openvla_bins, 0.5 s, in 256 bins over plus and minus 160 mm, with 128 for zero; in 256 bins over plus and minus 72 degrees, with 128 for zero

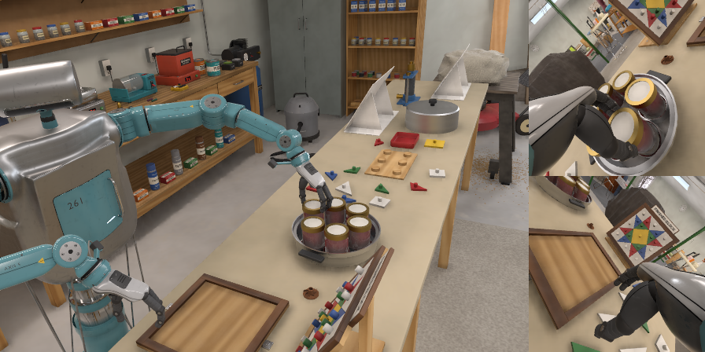R -282 322 955, 8 89 44, 98 0 -18, 79, tips 15 0 124, 24 94 125, 7 94 125. L 160 91 1367, 8 89 44, -72 -25 65, 65, tips 16 -5 124, 24 -86 125, 5 -85 125. Base. Camera 818, -8 -89 -44

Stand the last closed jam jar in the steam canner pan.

128 128 128 128 128 128 209 128 128 128 128 128 128 128 128 128 129 136 131 127 128 129 133 127 128 128 128 129 128 128 128 128 128 128 128
